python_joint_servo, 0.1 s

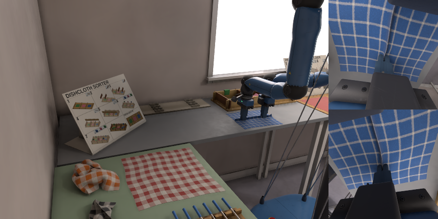R joints -47 9 76 0 -85 -39, 359 82 13, 1 0 -100, 100 -6 1, 2. L joints 1 -10 98 0 -87 -94, 368 220 13, 0 0 -100, -100 6 0, 2. Torso joints 787. Base. Camera -765 1124 629, 87 -32 -38, -34 -94 0
right.servo_j([-0.819, 0.157, 1.335, -0.001, -1.485, -0.688])
right.gripper.move(0.002)
left.servo_j([0.012, -0.177, 1.704, -0.004, -1.524, -1.646])
left.gripper.move(0.002)
torso.move(0.787)
base.move(0.000, 0.000, 0.000)

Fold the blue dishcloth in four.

right.servo_j([-0.817, 0.158, 1.330, 0.000, -1.482, -0.690])
right.gripper.move(0.000)
left.servo_j([0.012, -0.175, 1.697, -0.005, -1.523, -1.646])
left.gripper.move(0.000)
